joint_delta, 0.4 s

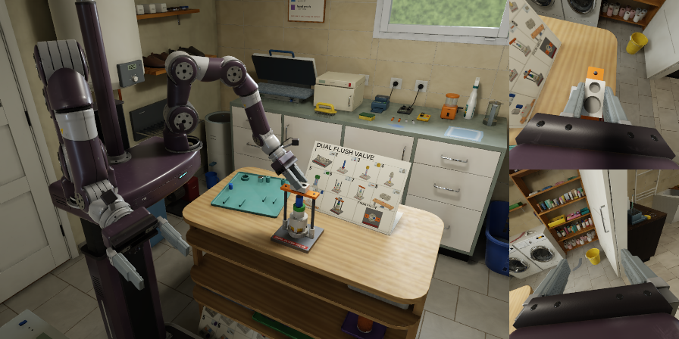R joints 31 -5 45 127 -24 -60 -169, 448 -332 1277, 94 -16 -31, -20 -98 -10, 94. L joints 50 7 80 76 111 37 23, 410 410 1075, 71 -2 -70, -2 -100 0, 35. Torso joints 923. Base. Camera 874 -706 1746, -45 77 -45, 86 50 -1

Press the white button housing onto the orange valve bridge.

R496500500500504502499500 L499529507471509502490465 B500500500
